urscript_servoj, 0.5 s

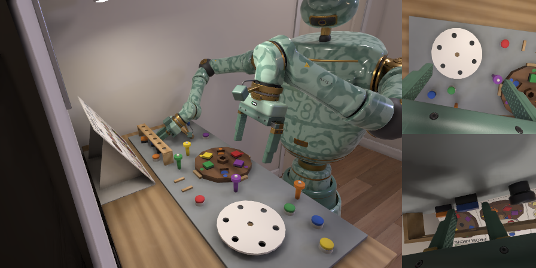R joints 57 81 -80 111 19 -62 -62, 520 -509 41, 75 -39 -54, 46 89 -1, 40. L joints 92 13 -55 78 120 -141 -89, 591 72 255, 22 -7 -97, -31 -95 0, 110. Torso joints 285. Base. Camera 1019 376 550, -59 -67 -45, -73 68 -5
servoj([0.9962, 1.4111, -1.4031, 1.9319, 0.3322, -1.0766, -1.0869]) # right
rq_move(161) # right
servoj([1.6090, 0.2261, -0.9675, 1.3552, 2.0971, -2.4659, -1.5474]) # left
rq_move(0) # left
set_torso([0.285])
set_base([0.000, 0.000, 0.0000])

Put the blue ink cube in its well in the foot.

servoj([0.9931, 1.4260, -1.4014, 1.9625, 0.3380, -1.0955, -1.0780]) # right
rq_move(210) # right
servoj([1.6093, 0.2270, -0.9679, 1.3568, 2.0982, -2.4660, -1.5463]) # left
set_base([0.000, 0.000, -0.0001])
